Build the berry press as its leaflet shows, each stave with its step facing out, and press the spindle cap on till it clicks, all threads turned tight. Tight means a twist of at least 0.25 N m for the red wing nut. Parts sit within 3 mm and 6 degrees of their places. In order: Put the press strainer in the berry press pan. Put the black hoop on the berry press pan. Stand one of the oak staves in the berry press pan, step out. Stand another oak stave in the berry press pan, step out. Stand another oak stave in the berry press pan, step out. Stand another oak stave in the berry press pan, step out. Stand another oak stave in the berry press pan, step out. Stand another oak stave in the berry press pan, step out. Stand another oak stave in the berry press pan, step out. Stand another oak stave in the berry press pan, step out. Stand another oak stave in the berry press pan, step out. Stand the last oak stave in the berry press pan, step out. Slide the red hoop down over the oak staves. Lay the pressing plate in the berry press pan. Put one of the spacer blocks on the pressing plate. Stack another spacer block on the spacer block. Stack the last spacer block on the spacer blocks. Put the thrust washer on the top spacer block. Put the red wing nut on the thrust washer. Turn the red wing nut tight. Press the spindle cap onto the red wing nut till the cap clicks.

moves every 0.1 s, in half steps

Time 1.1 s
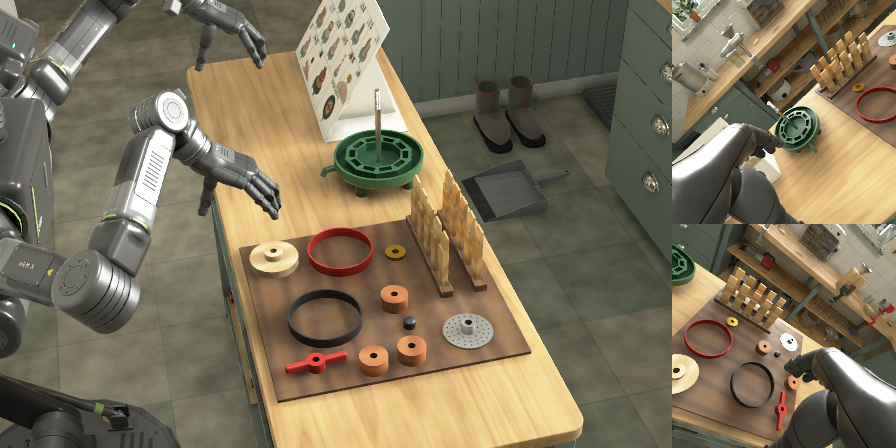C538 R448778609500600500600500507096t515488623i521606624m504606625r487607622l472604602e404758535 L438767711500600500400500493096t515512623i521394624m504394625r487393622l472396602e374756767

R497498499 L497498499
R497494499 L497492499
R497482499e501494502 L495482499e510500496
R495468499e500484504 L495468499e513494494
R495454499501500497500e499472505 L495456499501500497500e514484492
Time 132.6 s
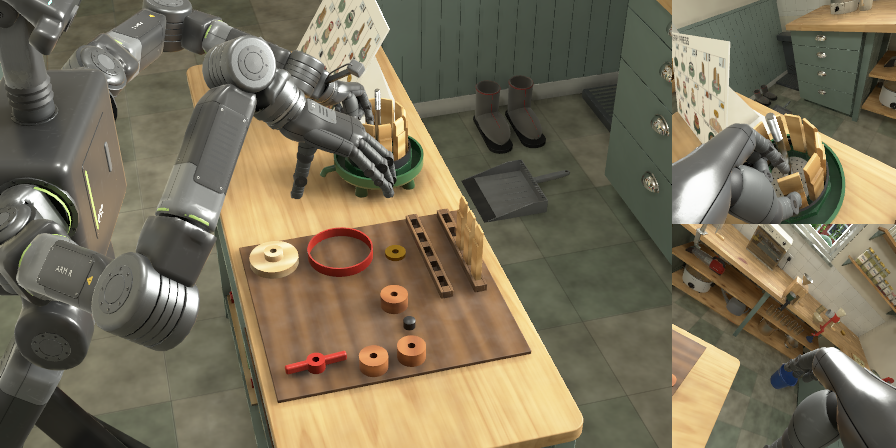C538 R492717538507600494600493505096t515488623i521606624m504606625r487607622l472604602e435715481 L504807710538591487468500405012t515473624i515434626m507457572r490459564l478460558e407752727

L516442472504510510500m499499502r500500502l501500501
L539448437507524519500
L560460410511536526500m500499501r500501501l500501501
L571474398516542530500
L579488395520548530500
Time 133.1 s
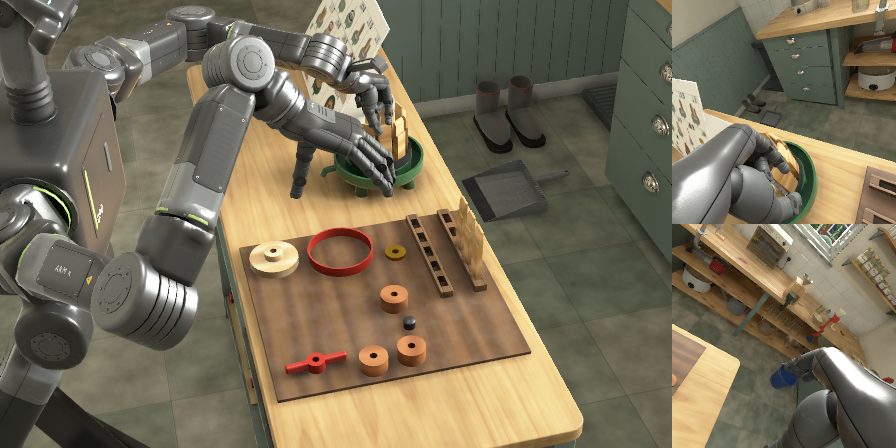C538 R492717538507600494600493505096t515488623i521606624m504606625r487607622l472604602e435715481 L513796695520597487448499414013t515473624i515433626m506457574r490460566l478461559e423757720

L581500394525550529500e615508420
L580510397528552527500
L578516401530552526500
L577520404533554524500
L574520406536554520500
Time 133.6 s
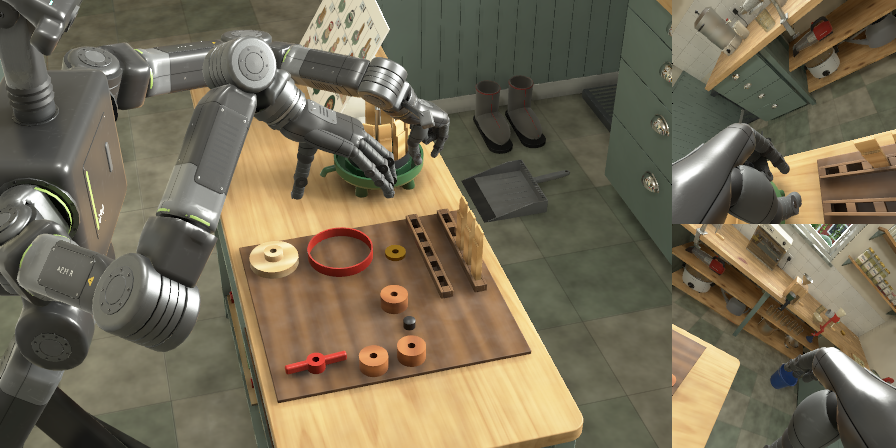C538 R493717538507600494600493505096t515488623i521606624m504606625r487607622l472604602e435715481 L533799670493599509416499446013t515473624i515433626m506456574r490460566l478461560e449758696

L566520413537554515500
L560520419538554512500
L545524440530544507500
L526528463518528503500
L511526487509514499500
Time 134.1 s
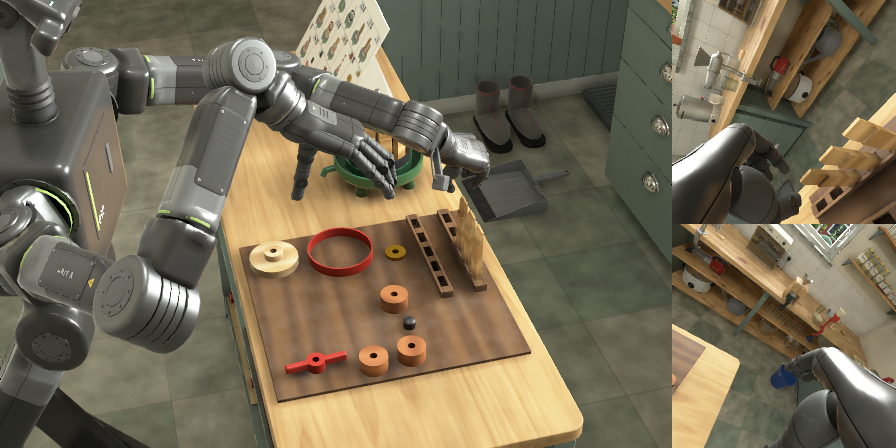C538 R493717537507600494600493505096t515488623i521606624m504606625r487607622l472604602e435715481 L546804654492592538402499480013t515473624i515433626m506456574r490460566l478461560e461757676

hold
hold
hold
hold
hold
hold
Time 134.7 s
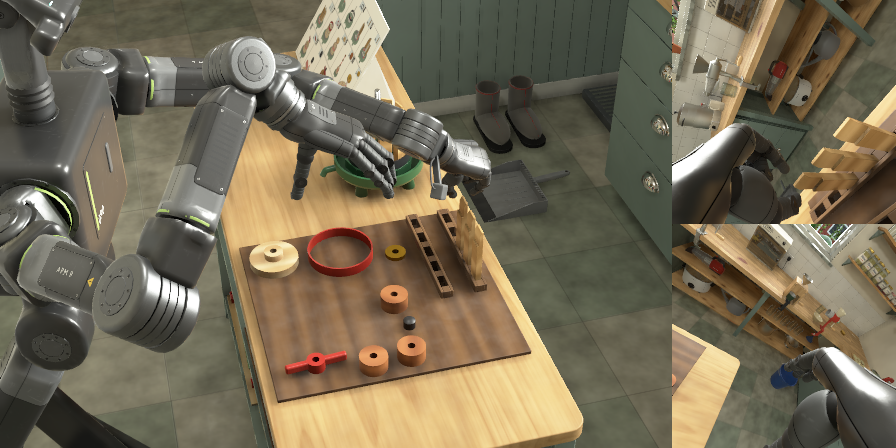C538 R493717537507600494600493505096t515488623i521606624m504606625r487607622l472604602e435715481 L547807653494591541401500484013t515473624i515433626m506456574r490460566l478461560e461758675

hold
L497500502
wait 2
L498496501
hold
L498502501t500497500i500505500
L498516501t500496500i500506500
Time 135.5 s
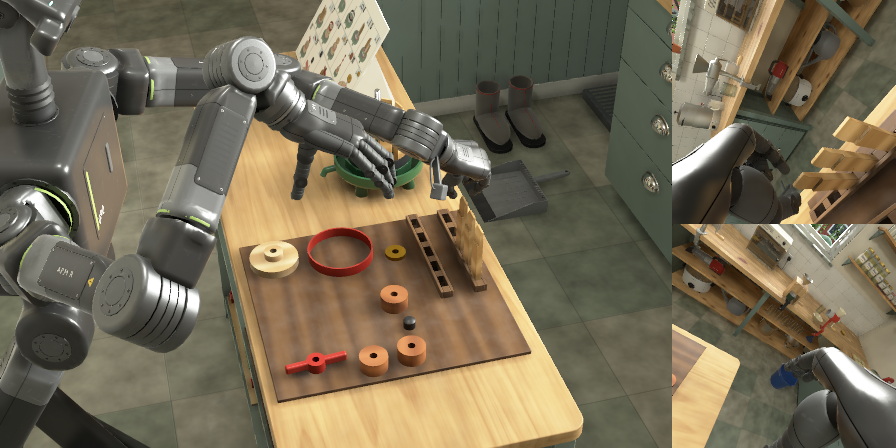C538 R493717537507600494600493505096t515488623i521606624m504606625r487607622l472604602e435715481 L547807653494591540401500484010t515471624i515436626m506456574r490460566l478461560e461758675

L498530501i500506500
L498536501500498500500t500496500i501506499e501510490
L498532501i501506500
L498516501t500497500i501505500
Lt499496500i500505500
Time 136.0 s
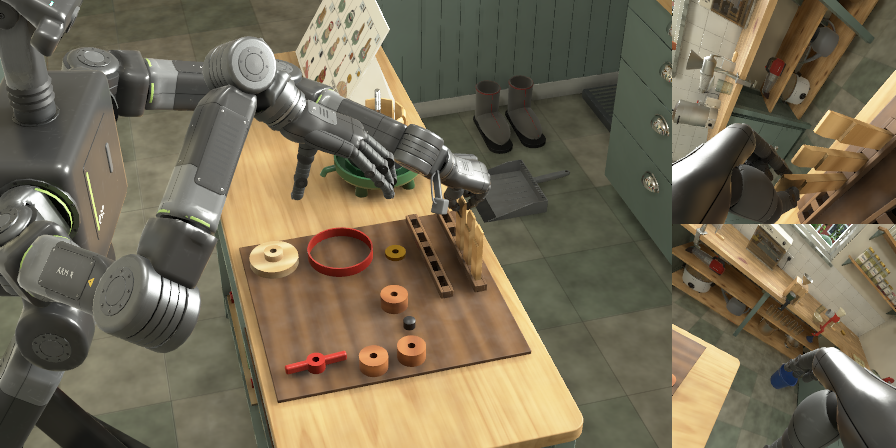C538 R493717537507600494600493505096t515488623i521606624m504606625r487607622l472604602e435715481 L547815653493591540401500483001t516466624i516444626m506456574r490460566l478461560e460761674

Li500506499
Lt500499500i500502499
Lt501495499i501506498m500500499r500500499l501499499
L498492501t502490497i502509497m500500497r500500497l501499497
L498472501t501488496i502511496
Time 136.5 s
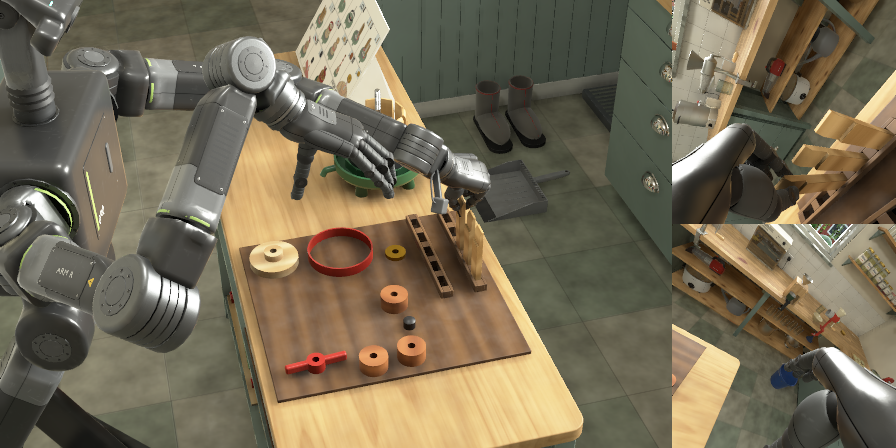C538 R493717537507600494600493505096t515488623i521606624m504606625r487607622l472604602e435715481 L547814653493591540401500483000t516465624i517446626m506456572r490460564l479460558e460761674

L498452501t501489496m500500497r500500497l501500497
L498444501t501488496i502512495m500500497r500500497
L497454499498500501500i502512496m500500497l500500498
L498470501m500500497r500500497l500500498
hold
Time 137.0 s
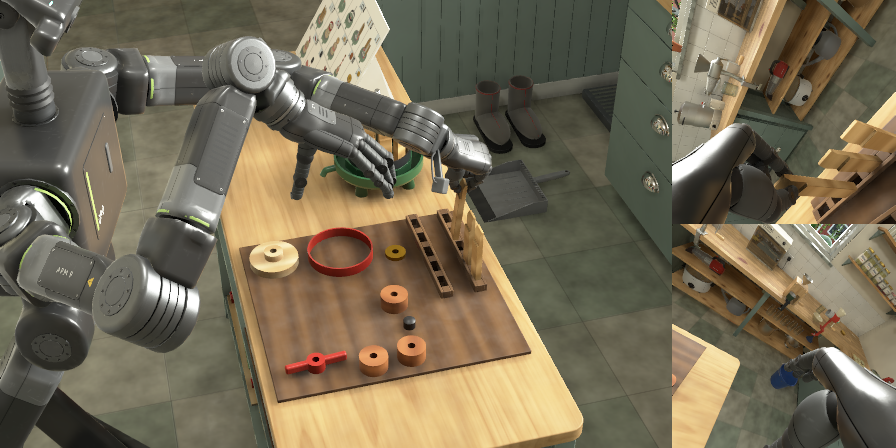C538 R492717537507600494600493505096t515488623i521606624m504606625r487607622l472604602e435715481 L547804653493591540401500483000t515465624i517447626m506456568r490460560l479460554e461756675

Lm500500497r500499497l500499498
hold
Lm500500497r500499498l500499498
L490480504
L482456509
L462434526m500499498r500499499l500499499
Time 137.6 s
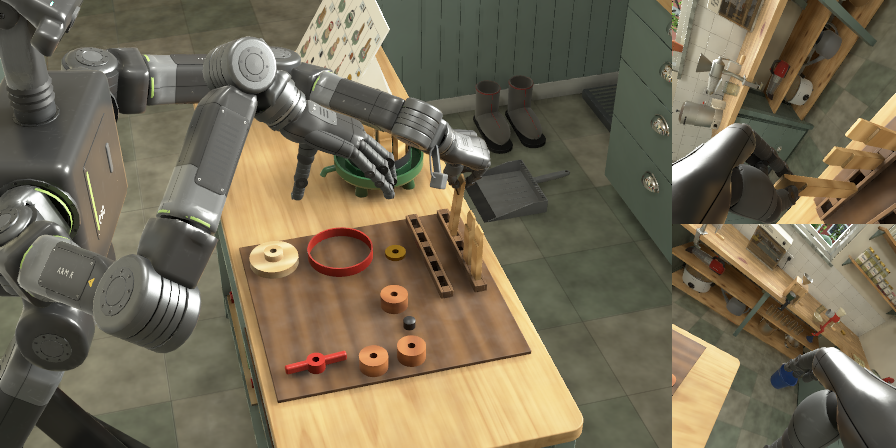C538 R493717537507600494600493505096t515488623i521606624m504606625r487607622l472604602e435715481 L546800654493591540401500483000t515465624i517447626m506456564r490459557l478459552e460755677

L438426540e472470573
L418430557e460472588
L407440566500498500500t502489496r499499499e447476593
L401458579500494500500
L403474587500490500500
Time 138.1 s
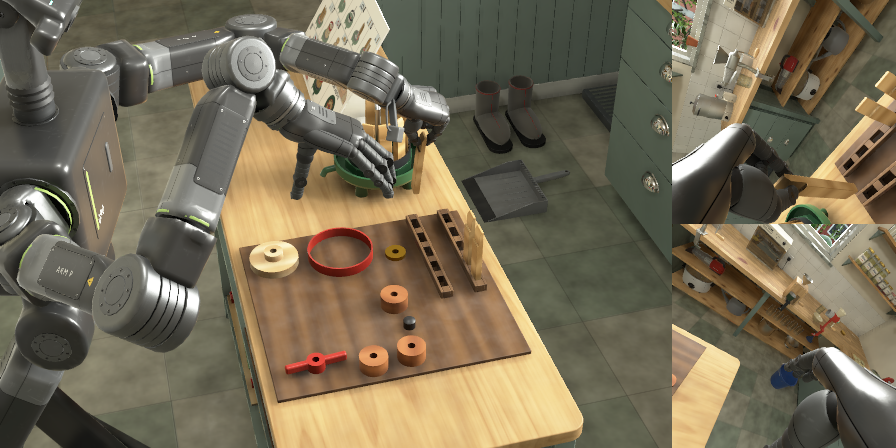C538 R492717537507600494600493505096t515488623i521606624m504606625r487607622l472604602e435715481 L527785668494592540402501482000t515465624i517447626m506455562r490458556l478458551e449749699

L407490597500486500500
L411500599500482500500
L414512601501480497500t503488497r500499500
L417518602502480496500
L423520603502480496500
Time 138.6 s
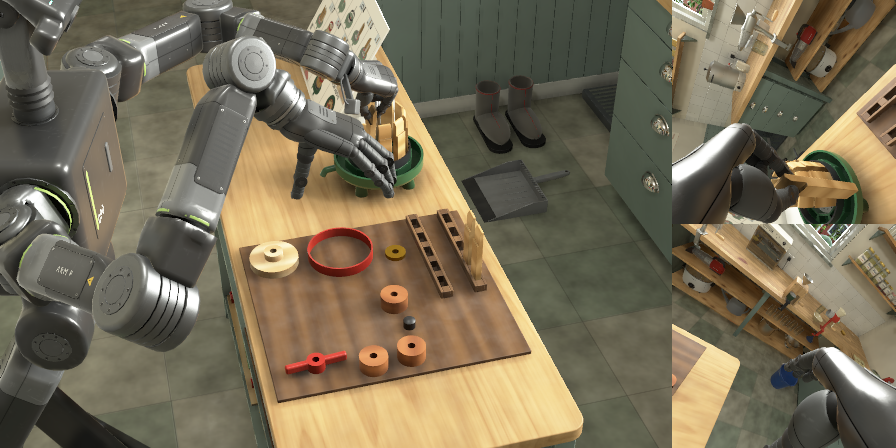C538 R493717538507600494600493505096t515488623i521606624m504606625r487607622l472604602e435715481 L505786693491592539405504468000t515465624i517447626m506455562r490457556l478458551e427749719

L427520603502478496500
L455516595502474496500
L490514583504468495500e476494510
L519522554506470494500e511506495
L530538522504478495500e529516487
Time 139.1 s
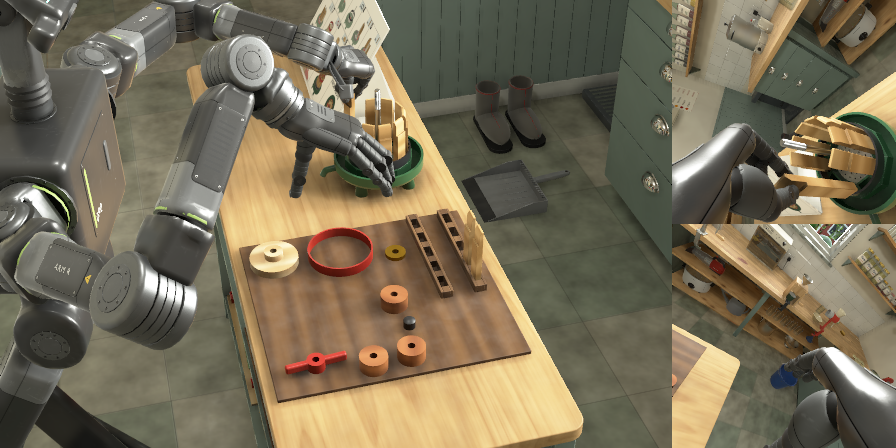C538 R492716538507600494600493505096t515488623i521606624m504606625r487607622l472604602e435715481 L497791716486591539416509447000t516464624i517447626m506455562r490457556l478458551e415747725

L523548500e528518488
L509544495502496499500
L496528498
L493510497
hold
